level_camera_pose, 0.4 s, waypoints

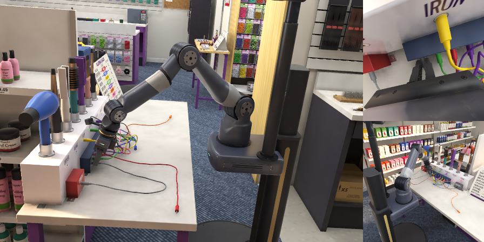R -289 620 1164, -33 94 0, -1 0 100, 11. Base. Camera 661, 2 35 94, 100 -7 0
R428655541467594500499500600011 B500500500

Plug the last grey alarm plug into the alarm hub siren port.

R427655541465594499499501600022 B501500500
